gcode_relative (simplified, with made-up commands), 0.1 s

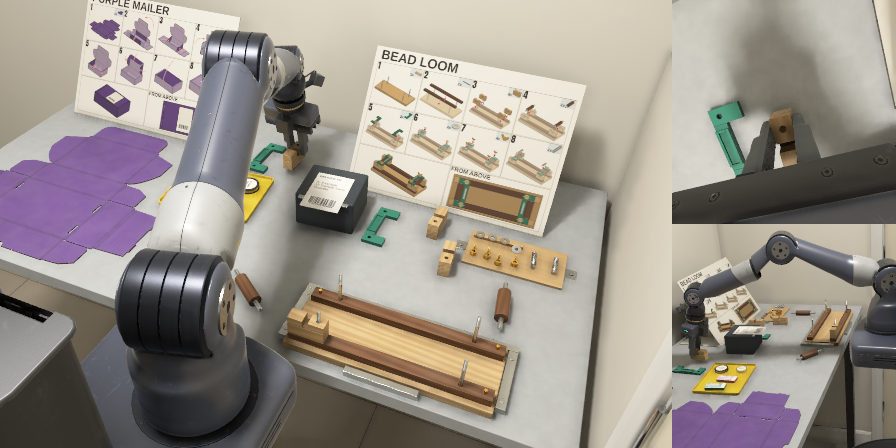R 735 173 46, 21 -2 -98, -6 -100 0, 22. Base. Camera -317 -341 789, 72 28 -64, 38 -92 2

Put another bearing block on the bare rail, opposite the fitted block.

G91 G1 X-5.8 Y-4.7 Z19.1 A-0.1 B0.2 C-2.6 S0.0
